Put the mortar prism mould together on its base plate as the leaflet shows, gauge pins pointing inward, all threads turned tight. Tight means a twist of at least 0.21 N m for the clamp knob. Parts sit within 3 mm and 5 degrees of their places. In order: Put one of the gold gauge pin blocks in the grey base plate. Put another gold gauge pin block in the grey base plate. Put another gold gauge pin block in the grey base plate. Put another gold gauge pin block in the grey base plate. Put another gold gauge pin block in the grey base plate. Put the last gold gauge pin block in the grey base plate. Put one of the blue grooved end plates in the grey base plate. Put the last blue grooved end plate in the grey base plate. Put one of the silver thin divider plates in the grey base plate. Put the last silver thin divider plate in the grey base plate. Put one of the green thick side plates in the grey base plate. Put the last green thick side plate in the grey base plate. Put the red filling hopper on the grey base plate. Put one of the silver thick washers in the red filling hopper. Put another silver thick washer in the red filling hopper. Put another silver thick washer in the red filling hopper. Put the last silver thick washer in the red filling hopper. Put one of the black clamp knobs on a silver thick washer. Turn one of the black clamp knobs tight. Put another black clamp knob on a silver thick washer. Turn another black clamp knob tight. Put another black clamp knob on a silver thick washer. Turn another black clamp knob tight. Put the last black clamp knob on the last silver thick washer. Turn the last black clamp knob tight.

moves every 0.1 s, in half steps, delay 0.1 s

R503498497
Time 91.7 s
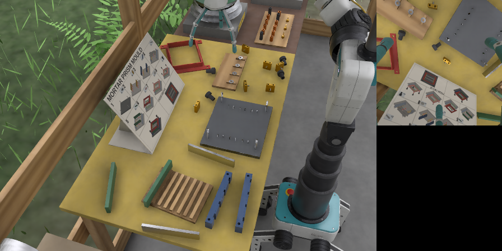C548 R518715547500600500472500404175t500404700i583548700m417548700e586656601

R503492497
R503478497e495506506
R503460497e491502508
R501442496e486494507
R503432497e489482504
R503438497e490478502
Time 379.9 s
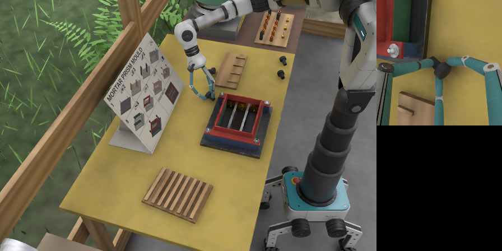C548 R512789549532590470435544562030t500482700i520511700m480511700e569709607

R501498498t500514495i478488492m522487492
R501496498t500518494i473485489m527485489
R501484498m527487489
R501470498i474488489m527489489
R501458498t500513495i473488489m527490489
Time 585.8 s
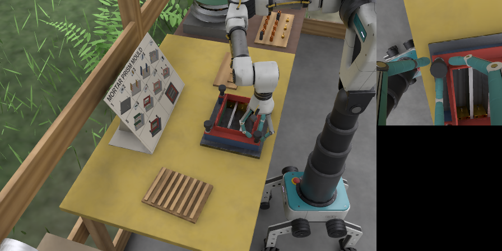C548 R554769473500600500436500577040t500474699i523513699m477513699e543686560

R503498497500344500500
R501498498500344500500
R501498498500344500500
R501498498500344500500
R503498497500344500500
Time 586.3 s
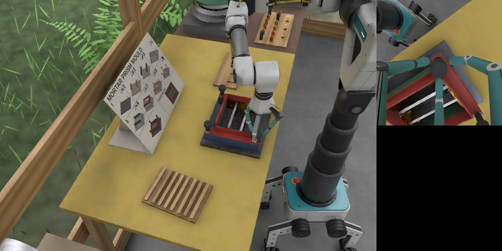C548 R554769473500600500403500476040t500474699i523513699m477513699e543683560

R503500497500344500500
R503500497502344501500
R503498500502370501500t500505500i496498500m504498500
R503498500502418501500
Rt500505500i496498500m504498500
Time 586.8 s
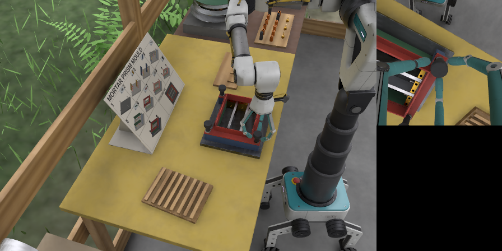C548 R554769473499600500472500404035t500477699i521512699m479512699e543680559

R503498497t500505500i496498500m504498500
Rt500505500i496498500m504498500
Rt500499500i501500500m499500500
Rt500511496i487492495m513492495
Rt500522491i473484488m527484488
Rt500531487i463479482m537479482
Rt500530488
R503498497500526500500
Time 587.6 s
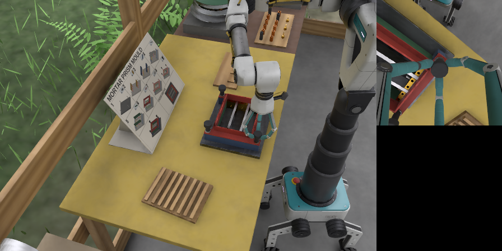C548 R554769473499600500481500402025t500482698i517510699m484510699e543680559

R501498496500574500500t500528489e500502503
R501498496500618500500
R501498496500644500500
R501498496500652500500
R500498497500654500500
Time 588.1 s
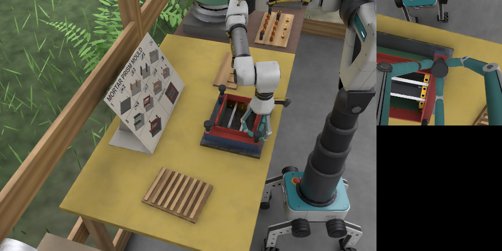C548 R554769473499600501434500425025t500482698i517509699m484510699e543681559

R500498497500656500500
R500498497500656500500
R501498498500658500500i464481483m535478483e501506508
R501498498500656500500
R501498498502656501500
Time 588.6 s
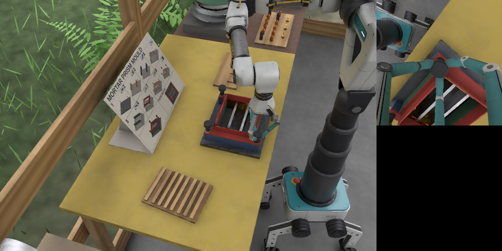C548 R554769473501600501403500526025t500482698i517509699m484510699e543684559

R501498498502656501500
R501498498502656501500
R501498498499656502500
R500498500499658502500
R502498501500658500500
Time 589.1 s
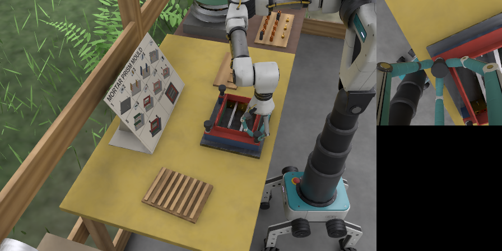C548 R554769473500600500481500598025t500482698i517510699m484510699e543686560

R503498500500656500500
R503498500500656500500
R503498500500656500500
R503498500500656500500
R504498498502656501500
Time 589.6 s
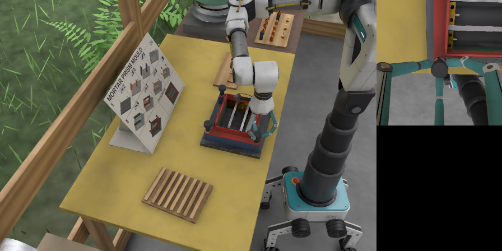C548 R554769473500600499580500560025t500482698i517510699m484510699e544690561

R504498498502656501500
R504498498502656501500i464481483m535477482
R504498498500656500500
R504498498500656500500
R503498497500656500500
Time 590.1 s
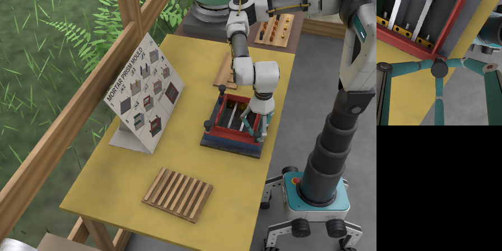C548 R554769473500600500589500454025t500482698i516510699m483510699e545696561

R503498497500630500500
R503498497502584501500
hold
hold
hold
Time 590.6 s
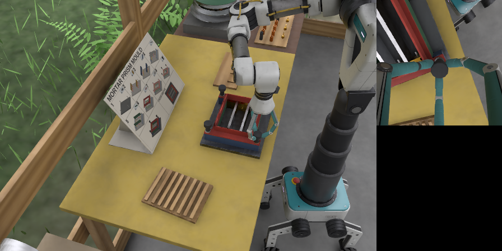C548 R554769473500600500529500404025t500482698i516510699m483509699e546700561

hold
Rt500521493i472485489m528483488
Rt500507498i490495497m510494497
Rt500499500i501500500m499500500
Rt500499500i501501500m499501500
R501498498500500500500t500499500i501501500m499501500
Rt500499500i501501500m499501500
Rt500497500i503502500m497502500
R503500497
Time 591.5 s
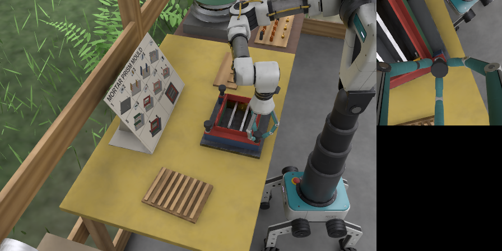C548 R554769473500600500528500404031t500479699i519511699m481511699e546700561

Rt500497500
Rt500498500i502501500m499501500
R501498498500492500500t500498500m499501500
R501498498500450500500
R501498498500402500500t500499500
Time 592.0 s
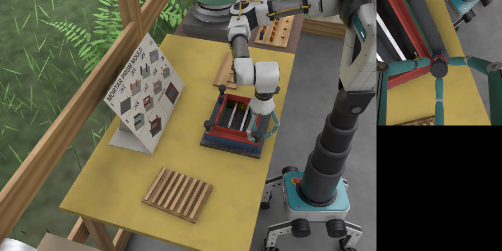C548 R554769473500600500531500405039t500475699i523514699m478513699e546700561

R501498498500366500500m499500500
R504498498500352500500
R503498497500346500500
R501498498500344500500
R503498497500344500500
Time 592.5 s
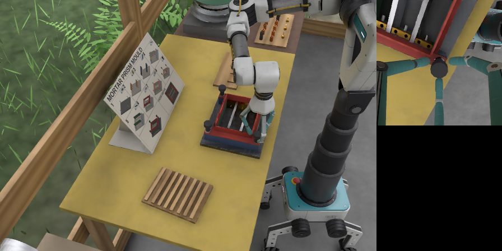C548 R554769473500600500595500470040t500474699i523514699m477513699e545696561

R501498498500344500500
R501498498500344500500
R501498498500344500500
R501498498500344500500
R503498497500344500500
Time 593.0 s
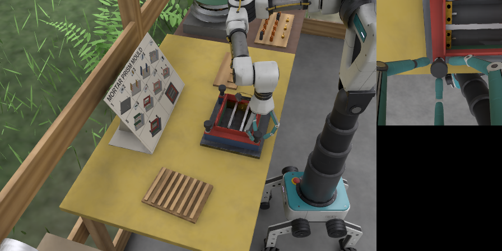C548 R554769473500600500569500573040t500474699i523514699m477513699e544691561

R503500497500344500500
R501498498500344500500
R501498498500344500500
R501498498500344500500
R504498498500344500500
